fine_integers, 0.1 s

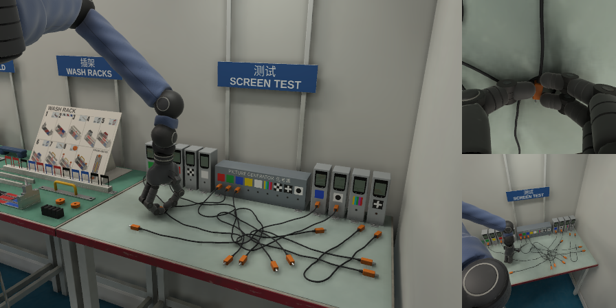R 492 -498 9, 9 7 -99, -56 83 0, 5, tips 0 -16 158, 15 11 160, -15 12 160. Base. Camera -601 -590 543, 95 -12 -30, -12 -99 2
49162,-49835,867,-8799,28998,569,526,0,-1622,15804,1517,1076,15994,-1517,1231,15989,0,0,0

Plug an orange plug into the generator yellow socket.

48985,-49688,1398,-9076,29013,616,0,0,-1251,15633,1517,751,15804,-1517,924,15804,-3,-1,-2
